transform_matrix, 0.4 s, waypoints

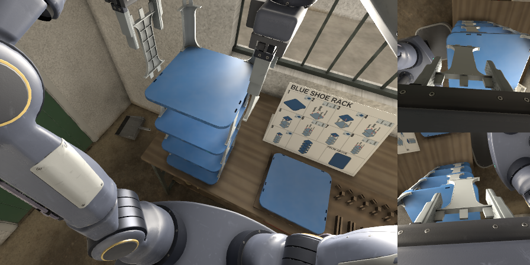R 333 -34 605, -1 0 -100, -95 30 0, 74. L 408 216 607, 0 0 -100, 96 -30 0, 74. Base. Camera 40 18 834, 53 12 -84, 22 -98 0
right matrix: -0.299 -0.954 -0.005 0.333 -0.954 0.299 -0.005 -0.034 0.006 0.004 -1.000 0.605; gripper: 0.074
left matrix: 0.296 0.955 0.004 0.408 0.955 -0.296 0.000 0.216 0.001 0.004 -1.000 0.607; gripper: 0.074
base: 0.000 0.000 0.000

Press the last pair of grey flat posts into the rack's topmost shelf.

right matrix: -0.300 -0.954 -0.006 0.333 -0.954 0.300 -0.003 -0.035 0.004 0.005 -1.000 0.605; gripper: 0.064
left matrix: 0.296 0.955 0.003 0.408 0.955 -0.296 0.002 0.215 0.003 0.003 -1.000 0.607; gripper: 0.064
base: 0.000 0.010 0.037
